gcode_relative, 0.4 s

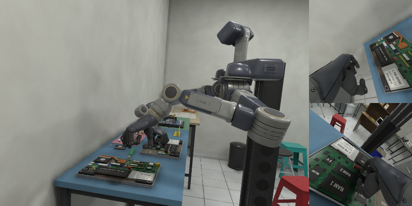R 418 -76 13, -4 -4 -100, -100 -1 4, 9, tips 18 30 107, 18 63 108, 6 44 65, -10 42 58, -22 41 52. L 434 429 151, 0 0 -100, -98 -20 0, 23, tips 16 -20 107, 16 -73 108, 7 -44 74, -10 -40 66, -21 -39 59. Base. Camera 261 1132 404, 17 -98 -11, -98 -18 7

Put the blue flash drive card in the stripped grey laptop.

T1 G91 G1 X0.0 Y0.0 Z0.0 A0.0 B0.0 C0.0 S13.5
T1 M100 (thumb) -0.1 -6.2 2.2
T1 M100 (index) -0.2 8.1 1.4
T1 M100 (ring) 0.2 -1.0 0.1
T2 G91 G1 X0.0 Y0.0 Z0.0 A0.0 B0.0 C0.0 S23.1
